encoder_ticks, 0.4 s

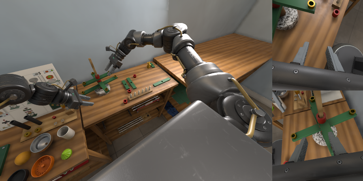R joints 99 32 -111 70 -34 43 -117, 667 -156 181, 5 74 -68, 100 -7 0, 52. L joints 88 28 -91 106 -54 2 -96, 521 29 135, 7 -57 -82, -99 -12 0, 43. Torso joints 659. Camera 115 -42 591, 54 -35 -76, -54 -84 0
3169,2415,783,2847,1656,2534,718,52,3051,2370,1017,3250,1435,2068,961,43,659

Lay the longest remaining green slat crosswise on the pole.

3189,2566,733,2933,1640,2561,631,52,3052,2370,1017,3250,1435,2067,961,43,659
